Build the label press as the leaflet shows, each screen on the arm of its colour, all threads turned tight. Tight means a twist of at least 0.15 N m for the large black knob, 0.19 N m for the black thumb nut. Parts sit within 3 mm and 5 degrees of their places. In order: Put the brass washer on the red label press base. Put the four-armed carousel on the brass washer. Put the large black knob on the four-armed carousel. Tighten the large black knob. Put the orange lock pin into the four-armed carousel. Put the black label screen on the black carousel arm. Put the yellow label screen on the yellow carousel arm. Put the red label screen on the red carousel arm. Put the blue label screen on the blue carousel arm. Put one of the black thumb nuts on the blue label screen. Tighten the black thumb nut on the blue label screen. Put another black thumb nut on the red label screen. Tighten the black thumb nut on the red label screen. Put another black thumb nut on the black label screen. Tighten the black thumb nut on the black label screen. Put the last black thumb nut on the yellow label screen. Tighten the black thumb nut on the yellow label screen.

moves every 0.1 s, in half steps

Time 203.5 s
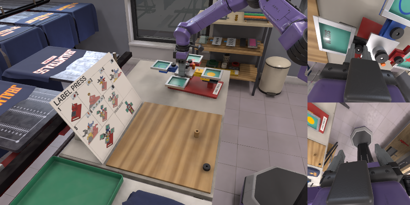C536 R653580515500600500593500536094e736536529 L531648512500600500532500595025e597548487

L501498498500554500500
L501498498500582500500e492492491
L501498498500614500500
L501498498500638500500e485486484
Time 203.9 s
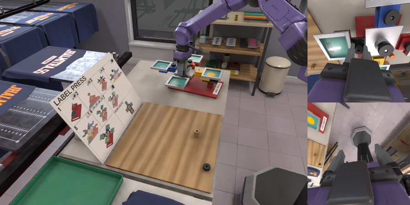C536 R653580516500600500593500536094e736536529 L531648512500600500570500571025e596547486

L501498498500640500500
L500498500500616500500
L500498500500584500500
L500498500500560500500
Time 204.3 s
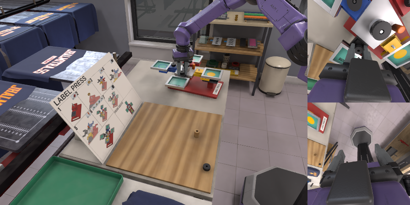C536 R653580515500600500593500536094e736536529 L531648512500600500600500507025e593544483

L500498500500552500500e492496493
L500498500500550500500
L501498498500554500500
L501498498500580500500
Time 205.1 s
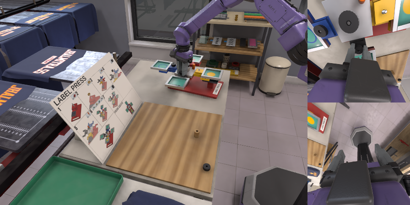C536 R654580515500600500593500536094e736536529 L531648512500600500557500418025e587542477

L500498500500600500500
L500498500500562500500
L500498500500530500500
hold
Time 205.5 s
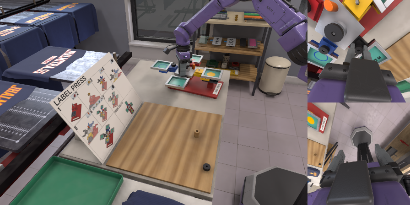C536 R653580515500600500593500536094e736536529 L531648512500600500515500401025e584541474

hold
hold
L501498498500474500510
L501498498500444500509e517504517
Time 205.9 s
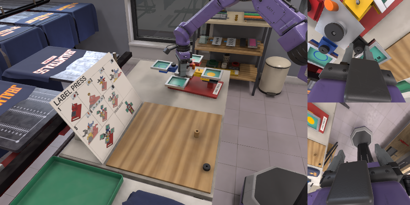C536 R653580515500600500593500536094e736536529 L531648512500600500521500402035e584541474

L501500498500406500500
L500500500500380500500
L500500500500364500500e531514532
L500500500500360500500
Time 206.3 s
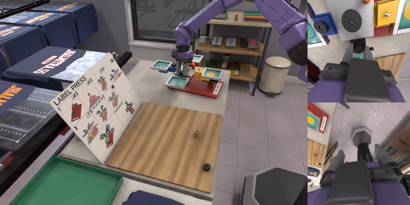C536 R653580515500600500593500536094e736536529 L531648512500600500579500439034e588542478

L500500500500358500500
L500500500500358500500e526516528
L500500500500358500500
L500500500500358500500
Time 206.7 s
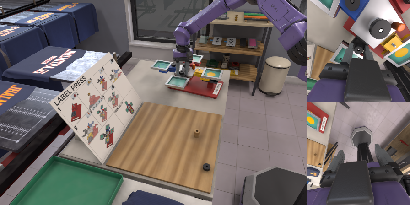C536 R653580515500600500593500536094e736536529 L531648512500600500598500518034e593545483

L500500500500358500500e523518522
L500500500500358500500
L500500500500358500500
L500500500500358500500e518516516
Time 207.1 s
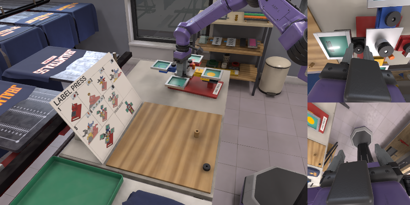C536 R654580515500600500593500536094e736536529 L531648512500600500551500586034e597547486

L500500500500356500500
L500500500500356500500
L501500498500356500500e515516513
L500500500502358501500
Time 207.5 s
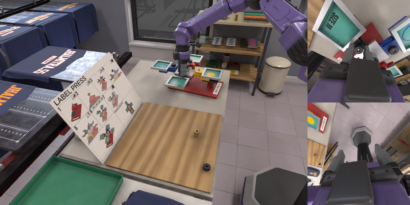C536 R653580515500600500593500536094e736536529 L531648512500600500469500595034e599550489

L501500498500358500500
L502500501500358500500e512514510
L500498500500358500500
L500500500500360500500
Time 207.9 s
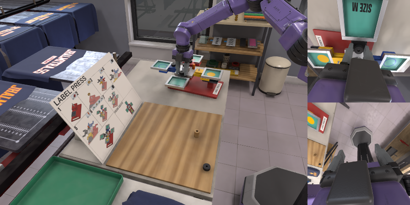C536 R653580515500600500593500536094e736536529 L531648512500600500408500540034e601552491

L500500500500378500500e509510508
L500500500500408500500
L500498500500466500500
L500500500500526500466
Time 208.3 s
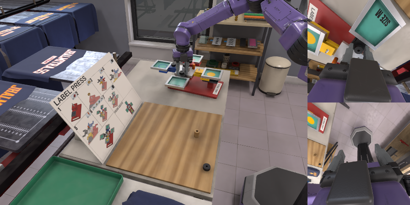C536 R653580515500600500593500536094e736536529 L531648512500600500400500495034e602554492

L500500500500584500500e495496496
L500500500500618500500
L500500500500636500500
L500500500500642500500e494488492
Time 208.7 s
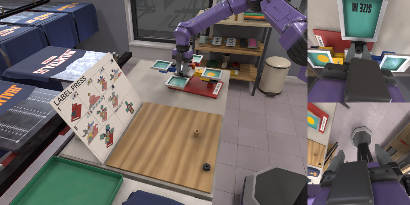C536 R654580515500600500593500536094e736536529 L531648512500600500419500558024e601552490

L500500500500644500500
L501500498500644500500
L501500498500644500500e489484488
L501500498500644500500
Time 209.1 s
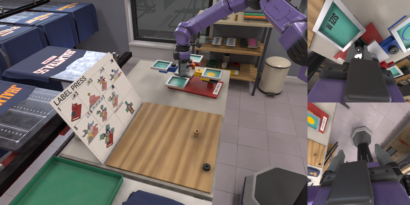C536 R653580515500600500593500536094e736536529 L531648512500600500491500600024e599550489

L500500500501644498500e486488488
L500500500501644498500
L500500500501644498500
L500500500500644500500e482484482
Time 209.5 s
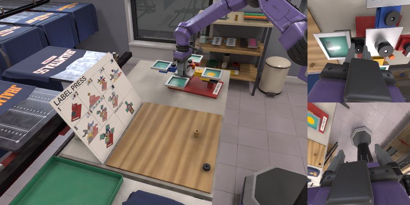C536 R654580515500600500593500536094e736536529 L531648512500600500569500572024e597548486

L501500498500644500500
L501500498500644500500e482484482
L501500498500644500500
L500500500500644500500
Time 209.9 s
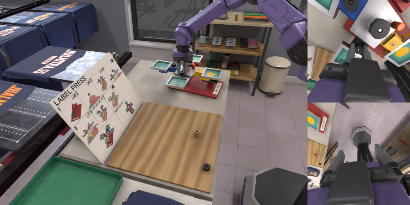C536 R653580515500600500593500536094e736536529 L531648512500600500600500495024e593545483

L498500499500644500500e474486475
L498500499500642500500
L498500499500642500500
L498500499500640500500
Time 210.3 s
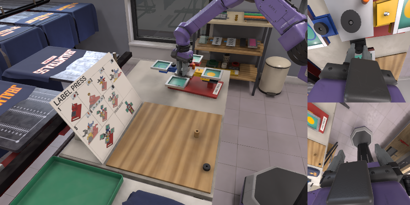C536 R654580515500600500593500536094e736536529 L531648512500600500570500429024e589542478

L498500499500630500500e474490472
L500500500500614500500
L500500500500592500500
L501500498500572500500
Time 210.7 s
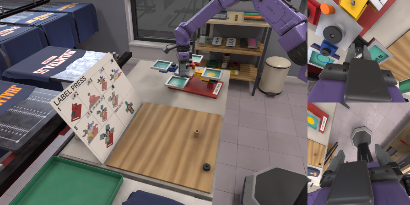C536 R654580515500600500593500536094e736536529 L531648512500600500502500400024e584541474

L501500498500552500500
L501500498500538500500
L503500497498524499500
L503500497
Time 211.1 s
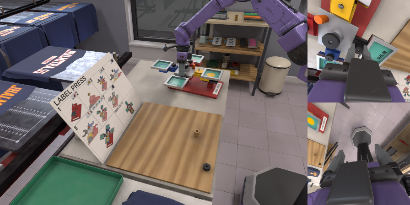C536 R653580515500600500593500536094e736536529 L531648513499600500481500402024e582540472

hold
hold
L503500497500500500512
hold
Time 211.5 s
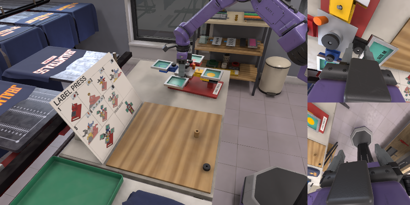C536 R653580515500600500593500536094e736536529 L531648512499600500480500402036e582540472

hold
hold
L500498500
L500484500
L500468497
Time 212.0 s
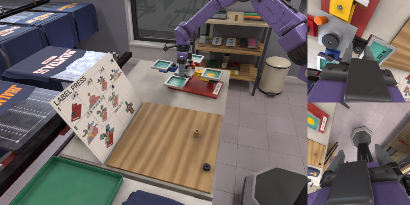C536 R653580515500600500593500536094e736536529 L531647512499600500480500402036e582540471

L503450481500492500500
L504442456500482500504e522452474
L508462414500462500500e523446464
L509490379501446498500e520450459
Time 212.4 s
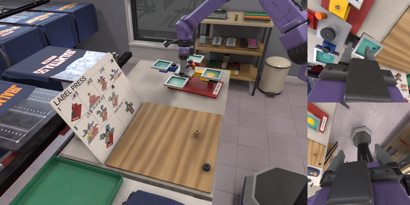C536 R654580515500600500593500536094e736536529 L532639503499600500493500400040e586533467

L510514353500430497500
L511522346498422499500
L511524346498416499500
L513524347500412500500e500478466
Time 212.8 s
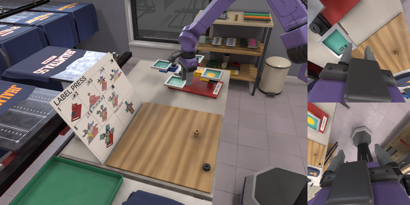C536 R653580515500600500593500536094e736536529 L534643477500600501539501408040e587526459

L511522349500408500500
L513522350497406500500
L512522352497404500500
L512522352498404499500
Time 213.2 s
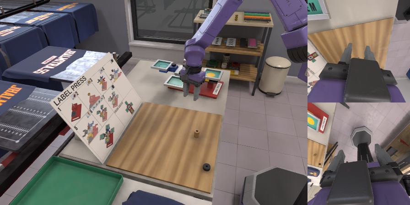C536 R654580515500600500593500536094e736536529 L536647452500600500582500443040e585524453

L512522352500404500500e471504460
L512522352498404499500e469508460
L512522352497404500500e466514457
L512522352498406499500e462516449
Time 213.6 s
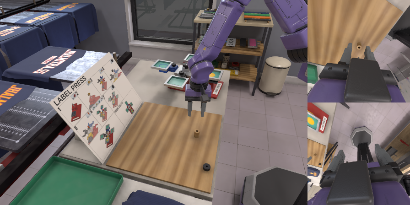C536 R653580515500600500593500536094e736536529 L538651426500600501600500497040e580524445

L512524352500408500500e459520444
L511524349500412500500
L511524346497416500500
L513524347497420500500e453542447
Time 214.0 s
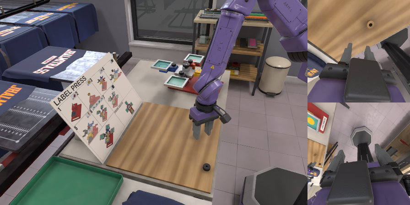C536 R653580515500600500593500536094e736536529 L540655400500600501588499548040e573528434

L512528357497430500500e453550454
L509534376499444502500e450560463
L505540415499462502500e459556468
L502544452500478500500
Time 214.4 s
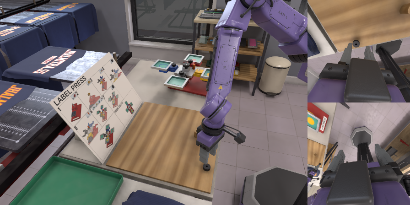C536 R653580515500600500593500536094e736536529 L542661381500600501568500573040e565538426

L500536482
L500524494
L500512500
hold
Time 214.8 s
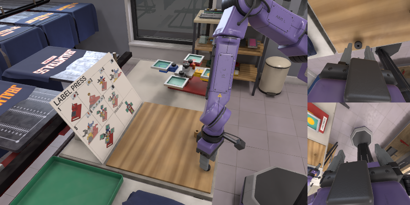C536 R653580515500600500593500536094e736536529 L542665379500600501566499575040e562542424

L500502500
hold
hold
L500510500
L500522500
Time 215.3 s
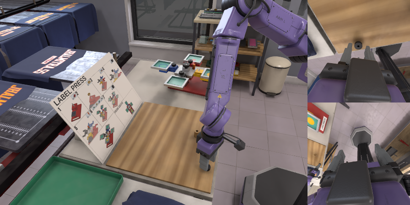C536 R653580515500600500593500536094e736536529 L542666379500600500566500575040e562542423

L500530500
L500530500
L498522499
L500516500
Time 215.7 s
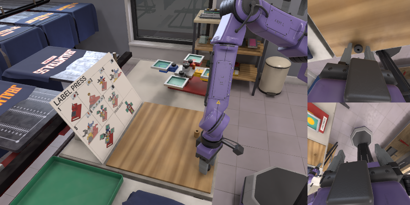C536 R653580515500600500593500536094e736536529 L542671379500600501566499575040e560545421

L500508500499500502500
hold
hold
hold
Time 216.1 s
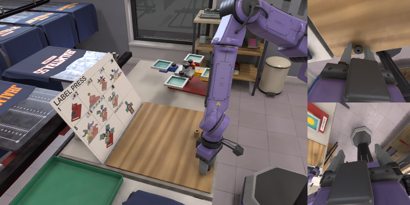C536 R653580515500600500593500536094e736536529 L542672379500600500566500575040e560546420

L500500500500500500460
hold
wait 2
L500498500
L500486500
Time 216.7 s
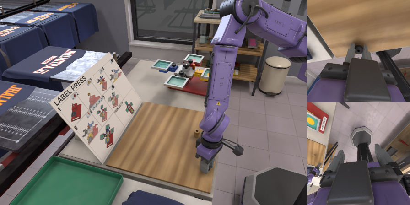C536 R653580515500600500593500536094e736536529 L542672379500600500566500575025e560546420

L500472503
L503452518500494500500
L504442541500488500500
L507444580500478500500
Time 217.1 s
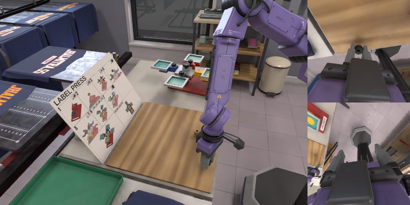C536 R653580515500600500593500536094e736536529 L542665382500600500564500577025e563541425

L512456615501468498500
L513468641501460498500e543460603
L515472648501456498500e548466610
L516472651501452498500e558472613
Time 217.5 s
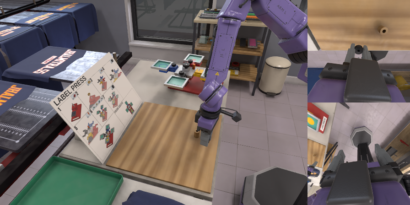C536 R653580515500600500593500536094e736536529 L543658403500600499547501588025e570533441

L516472651501448498500e568476611
L517472652503446500500e578484609
L517472652503444500500
L517472652503442500500
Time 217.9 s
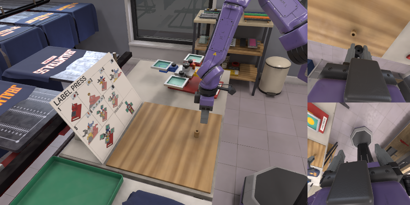C536 R653580515500600500593500536094e736536529 L546653428500600499517501599025e583530460

L514472652501440498500
L514472652501440498500e600508580
L513472651503440500500e599512572
L514472652503440500500
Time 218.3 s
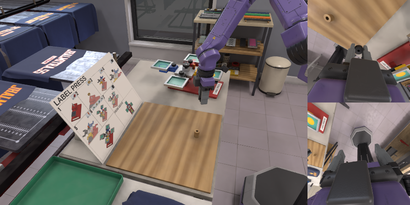C536 R653580515500600500593500536094e736536529 L548649451500600499486501599025e600531475

L514472652503442500500
L514472652501442498500
L514470652501444498500e554502514
L513470654503446500500e534496503
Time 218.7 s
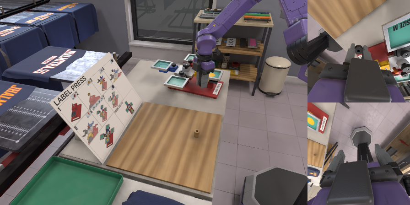C536 R654580515500600500593500536094e736536529 L551644480500600499450501586025e613533482

L513470654502448501500e512488492
L513470654502452501500e501494496
L514472649502456501500e495504503
L513482635503462500500
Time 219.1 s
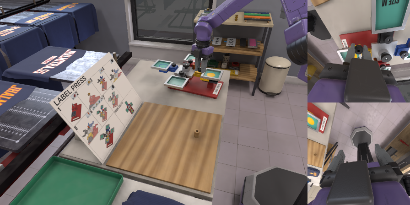C536 R653580515500600500593500536094e736536529 L553639506500600499427500569025e615533482

L511498613503470500500
L507518575501480498500
L503530539
L501528511
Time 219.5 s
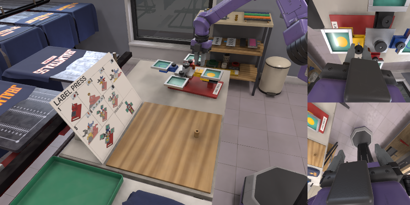C536 R654580516500600500593500536094e736536529 L555641521500600499418501558025e614538486

L500520503
L500510500502500501500
hold
hold
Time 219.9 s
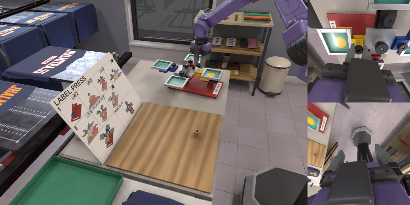C536 R653580515500600500593500536094e736536529 L555643521500600500418500557025e613539487

hold
hold
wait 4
L501502498
hold
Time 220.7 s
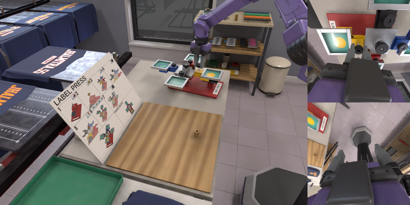C536 R653580515500600500593500536094e736536529 L555643521500600500418500557025e613539487

L504506498500484500500
L503508500500458500500e497502500
L501512498500434500500e497506503
L500514500500422500500
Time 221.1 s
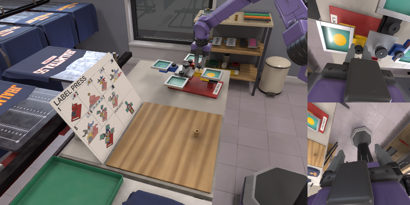C536 R654580515500600500593500536094e736536529 L555645521500600500406500535025e613540487

L498514499500420500500
L500514500500418500500e496508505
L500512500500432500500e493504502
L502512501500454500500
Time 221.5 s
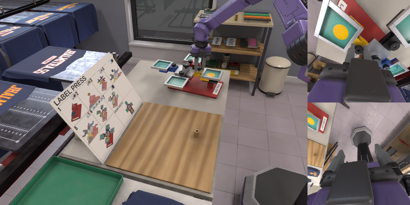C536 R654580515500600500593500536094e736536529 L555647521500600500400500491025e613541488

L500510500500478500500
hold
hold
L500504500500500500500
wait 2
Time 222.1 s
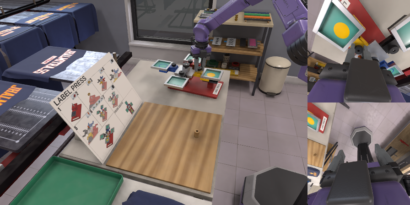C536 R654580515500600500593500536094e736536529 L555648521500600500401500484025e613542488

L500504500500528500500
L500504500500558500500
L500504500500598500500
L500504500500624500500
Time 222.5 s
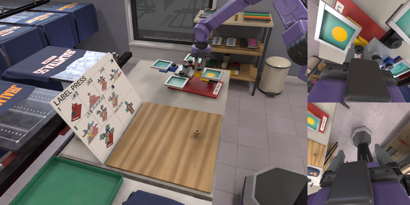C536 R654580515500600500593500536094e736536529 L555648521500600500401500511025e611541487

L500504500500642500500
L500504500498648499500
L500504500498650499500e463486479
L500504500498650499500
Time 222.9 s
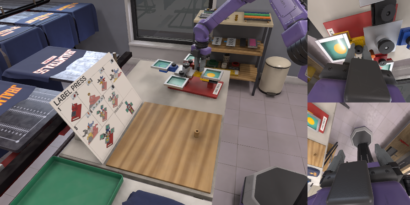C536 R654580515500600500593500536094e736536529 L555648521499600500442500581025e606538484

L500504500500650497500
L500504500498650499500
L500504500498652499500
L502504501500652500500
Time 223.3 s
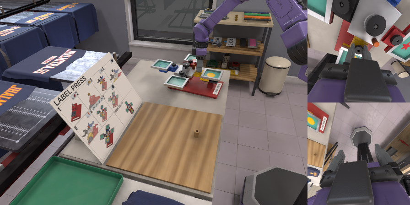C536 R654580515500600500593500536094e736536529 L555648521499600500514500599025e599535479

L502504501500652497500
L502504501500650497500
L502504501500650497500
L500504503501650498500
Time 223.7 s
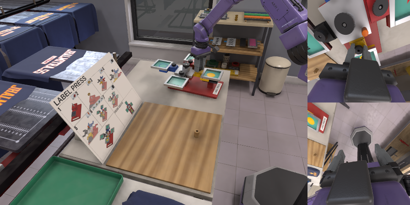C536 R654580515500600500593500536094e736536529 L555648521500600500591501542025e590534473

L502504504500650500500
L502504504501650498500
L502504504500652497500
L500504503500652497500
